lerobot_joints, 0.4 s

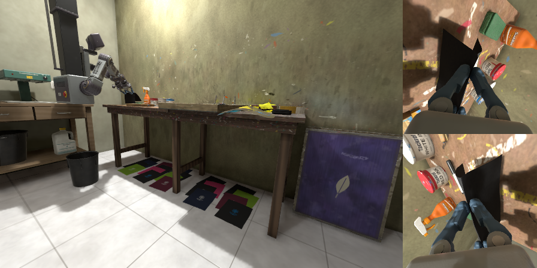R joints 156 -1 40 97 38 -20 -84, 485 -63 853, 66 0 -76, -76 0 -66, 2. L joints 158 -6 36 96 31 -22 -80, 486 52 853, 66 0 -76, 76 0 66, 1. Torso joints 184. Base. Camera -572 -1565 770, 84 50 -20, 52 -85 3
{"right_j1.pos": 156.0, "right_j2.pos": -1.5, "right_j3.pos": 40.3, "right_j4.pos": 97.0, "right_j5.pos": 38.0, "right_j6.pos": -19.6, "right_j7.pos": -83.5, "right_grip.pos": 3, "left_j1.pos": 158.4, "left_j2.pos": -6.0, "left_j3.pos": 36.2, "left_j4.pos": 96.4, "left_j5.pos": 31.4, "left_j6.pos": -21.8, "left_j7.pos": -79.6, "left_grip.pos": 2, "t1.pos": 184.3, "forward.pos": 0.0, "left.pos": 0.0, "turn_left.pos": 0.0}

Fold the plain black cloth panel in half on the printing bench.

{"right_j1.pos": 155.9, "right_j2.pos": 0.9, "right_j3.pos": 43.8, "right_j4.pos": 109.3, "right_j5.pos": 38.3, "right_j6.pos": -18.3, "right_j7.pos": -76.8, "right_grip.pos": 7, "left_j1.pos": 158.9, "left_j2.pos": -4.2, "left_j3.pos": 39.8, "left_j4.pos": 108.4, "left_j5.pos": 31.2, "left_j6.pos": -20.5, "left_j7.pos": -73.4, "left_grip.pos": 0, "t1.pos": 184.0, "forward.pos": 0.0, "left.pos": 0.0, "turn_left.pos": 0.0}
